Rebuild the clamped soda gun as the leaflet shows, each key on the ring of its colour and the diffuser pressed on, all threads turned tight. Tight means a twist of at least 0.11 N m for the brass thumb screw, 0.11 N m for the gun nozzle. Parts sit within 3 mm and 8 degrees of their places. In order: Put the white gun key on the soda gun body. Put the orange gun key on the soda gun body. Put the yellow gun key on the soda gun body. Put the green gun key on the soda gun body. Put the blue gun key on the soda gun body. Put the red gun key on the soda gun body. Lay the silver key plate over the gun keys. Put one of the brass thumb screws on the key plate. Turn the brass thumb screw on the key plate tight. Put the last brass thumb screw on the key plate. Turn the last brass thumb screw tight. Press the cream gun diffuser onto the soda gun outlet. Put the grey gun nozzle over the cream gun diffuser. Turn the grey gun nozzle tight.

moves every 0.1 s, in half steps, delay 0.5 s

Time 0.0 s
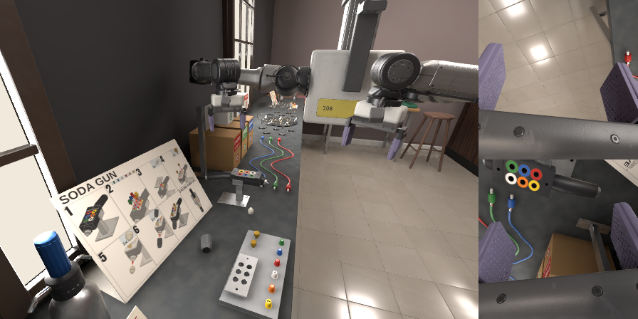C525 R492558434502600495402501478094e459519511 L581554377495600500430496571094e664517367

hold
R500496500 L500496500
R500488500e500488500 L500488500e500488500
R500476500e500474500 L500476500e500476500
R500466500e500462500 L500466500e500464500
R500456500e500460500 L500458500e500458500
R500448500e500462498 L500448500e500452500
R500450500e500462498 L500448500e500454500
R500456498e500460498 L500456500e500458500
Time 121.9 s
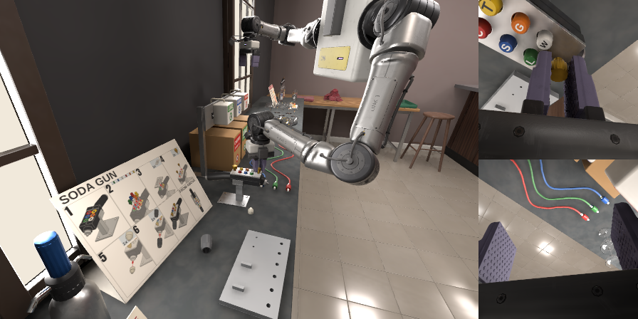C525 R513514560496600496443501582094e573474619 L521599436500600500598500521016e575562375

L500500500500544500504
L500500500500588500500e462468466
L500500500500602502500
L500500500500604502500
L500500500498604500500e456464470
L500500500498604500500
L500500500500604500500
L500500500500604500500
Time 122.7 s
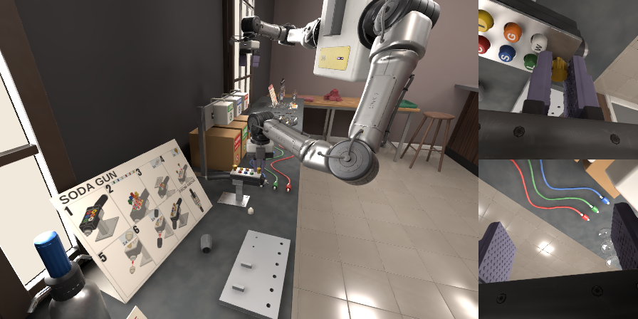C525 R513514560496600496443501582094e573474619 L521599436500600500599500489016e571559372

L500500500500604500500e460462484
L500500500500604500500
L500500502500604500500
L500500502500604500500
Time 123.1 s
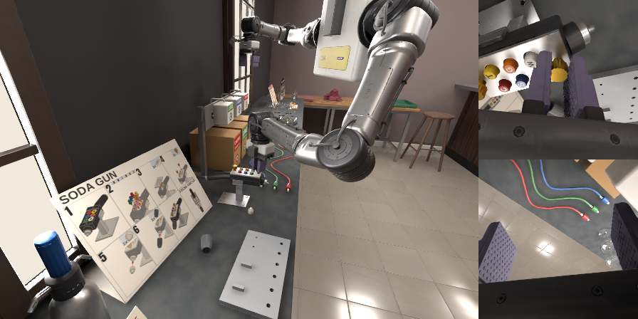C525 R513514560496600496443501582094e573474619 L521599436500600500562500421016e562551365

L500500502500604500500
L500500502500604500500e464462496
L500500502500604500500
L500500502500604502500
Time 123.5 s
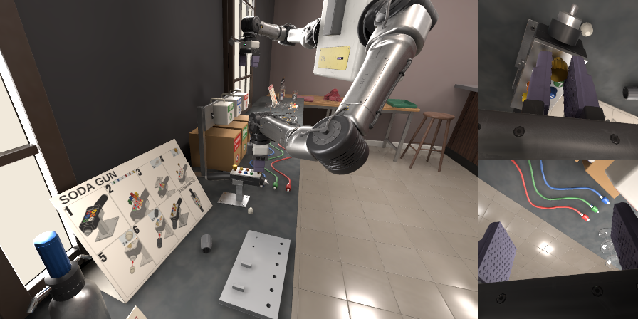C525 R513514560496600496443501582094e573474619 L521599436500600500487500401016e554544362

L500500502500604502500
L500500502500604500500
L502500502500604500500e466462506
L502500502500604500500
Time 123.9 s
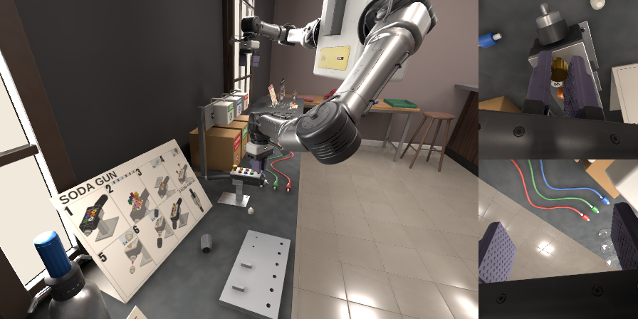C525 R513514560496600496443501582094e573474619 L521599436500600500420500440016e546536360

L502500502500604500500
L502500502500604500500
L502500502500604500500
L502500502500604500500
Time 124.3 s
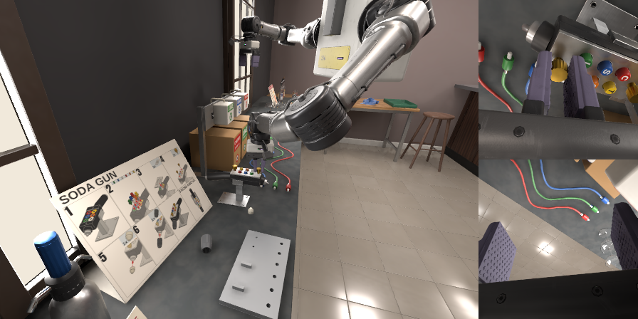C525 R513514560496600496443501582094e573474619 L521599436500600500401500514016e540529360

L502500502500604500500e468458518
L502500502500604500500
L502500500500604500500
L502498500500596500510
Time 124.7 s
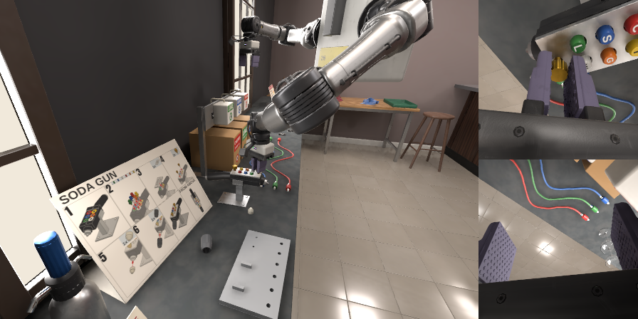C525 R513514560496600496443501582094e573474619 L521599436500600500441500581016e533521362

L502498500498560500506
L502498500498522500500
hold
hold
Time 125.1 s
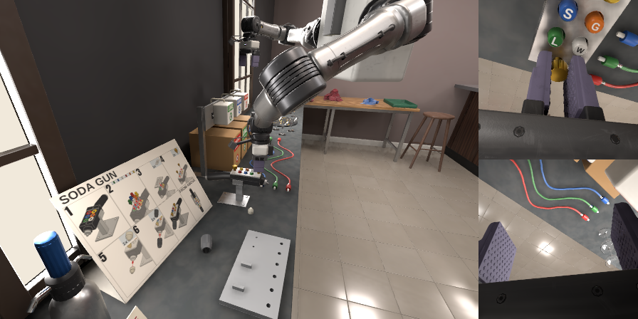C525 R513514560496600496443501582094e573474619 L521599436500600500516500599016e526512366

L498500500
L498500500500492500500
L500500500500454500500
L500500500500414500500
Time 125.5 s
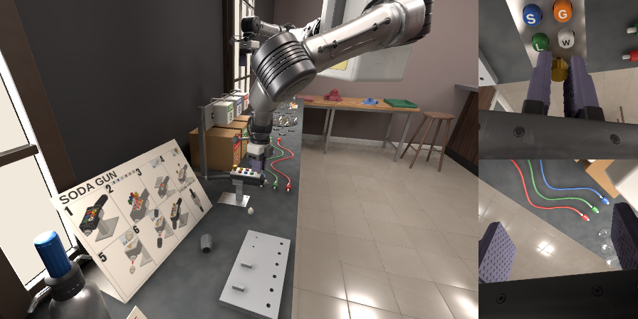C525 R513514560496600496443501582094e573474619 L521599436500600500559500581018e523507369

L502502500500396500500
L500500500500392502500
L498500500500392502500
L500500500502392500500
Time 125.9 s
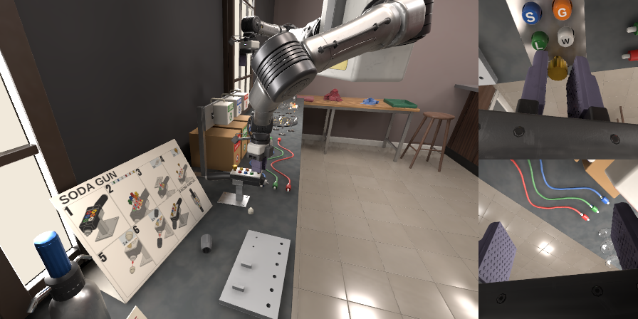C525 R513514560496600496443501582094e573474619 L521599436500600500557500582022e523507369

L500502500502394500500e528534488
L500502500500394500500
L498500500500392500500
L502500500500392500500
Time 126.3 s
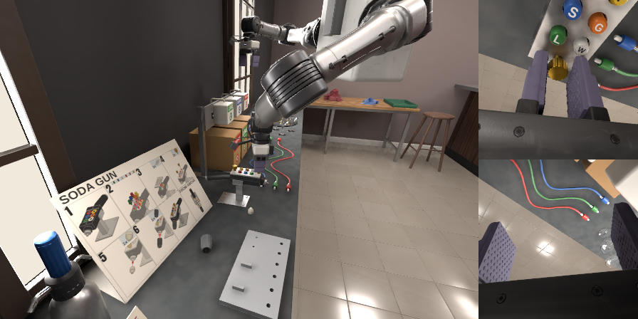C525 R513514560496600496443501582094e573474619 L521599436500600500488500599022e529515364

L502500500500394500500
L500500500500394500500
L500500500500392500500e528532500
L500500500500392500500
